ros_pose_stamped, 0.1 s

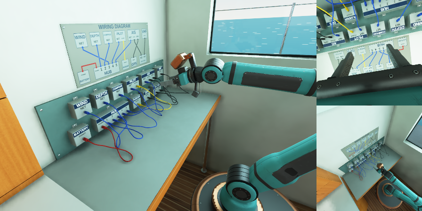R 469 16 284, 95 0 -31, 0 100 0, 80. Camera 107 696 531, 47 -76 -44, -86 -51 -4
pose: {position: {x: 0.4689, y: 0.0158, z: 0.2844}, orientation: {x: 0.002, y: 0.810, z: 0.000, w: 0.586}}
gripper: {position: 0.0798}

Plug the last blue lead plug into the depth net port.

finished: true
